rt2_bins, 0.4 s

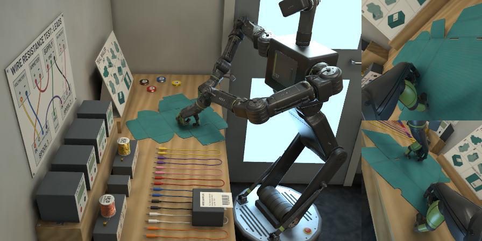R 307 -343 8, 10 2 -100, 97 21 10, 30, tips 16 16 107, 16 78 107, 6 44 74, -10 40 66, -21 39 60. L 483 -194 -1, 1 0 -100, -86 50 -1, 29, tips 15 -16 107, 16 -78 108, 6 -44 74, -10 -40 66, -21 -39 60. Base. Camera 1180 1302 1051, -34 -78 -53, -92 40 0

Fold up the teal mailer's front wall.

0 129 128 128 128 128 128 176 128 128 128 128 128 128 128 128 128 128 128 128 128 128 128 128 128 128 128 128 128 196 128 123 126 129 134 125 128 128 126 128 128 125 128 128 126 128 128 128
